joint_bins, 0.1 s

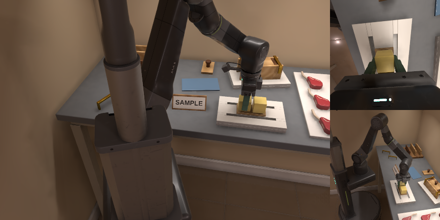R joints 60 35 92 0 53 -126, 239 -433 57, 0 0 -100, 92 -40 0, 45. Torso joints 457. Base. Camera -524 -8 704, 77 -12 -63, -18 -98 -4

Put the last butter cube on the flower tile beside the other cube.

128 128 128 128 128 128 129 128 128 128 128
